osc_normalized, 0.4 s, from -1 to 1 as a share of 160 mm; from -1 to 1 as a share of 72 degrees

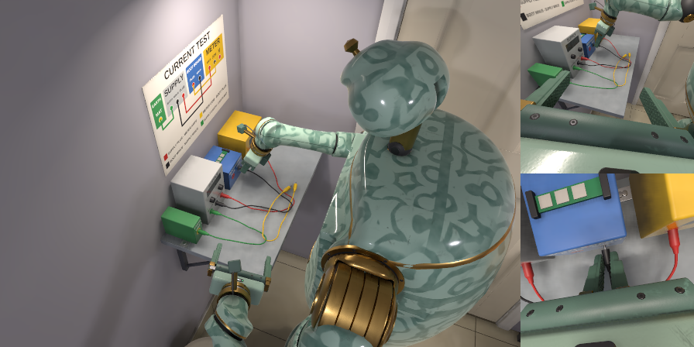R 469 -327 52, 44 -1 -90, -1 -100 0, 11. L 295 69 190, 27 -91 -32, -95 -21 -22, 110. Base. Camera 67 514 993, 26 -64 -72, -93 -38 0

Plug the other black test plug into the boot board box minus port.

[0.085, -0.001, 0.001, 0.000, 0.000, 0.000, 1.00, -0.002, 0.000, 0.001, 0.000, 0.000, 0.000, -1.00, -0.002, 0.000, -0.001]
